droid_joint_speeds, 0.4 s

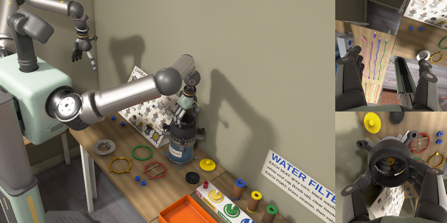R joints 124 44 -135 86 -71 27 -39, 581 -373 252, -1 3 -100, -97 24 1, 83, tips 0 -52 145, 23 43 147, 0 48 147, -23 43 147. L joints 140 40 -126 114 -75 33 -114, 477 236 348, 0 0 -100, 0 -100 0, 126, tips 0 76 145, 23 -74 147, 0 -74 147, -23 -74 147. Torso joints 775. Base. Camera -437 -1033 1201, 64 48 -60, 64 -76 7

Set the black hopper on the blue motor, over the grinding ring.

[-0.04, 0.02, 0.00, 0.01, 0.04, -0.04, 0.01, 0.46, 0.000, 0.000, 0.000, 0.000, 0.000, 0.000, 0.000, 0.000, 0.000, 0.000, 0.000, 0.000, 0.00, 0.00, 0.00, 0.00, 0.00, 0.00, 0.00, 0.00, 0.000, 0.000, 0.000, 0.000, 0.000, 0.000, 0.000, 0.000, 0.000, 0.000, 0.000, 0.000, 0.000, 0.000, 0.000, 0.000]
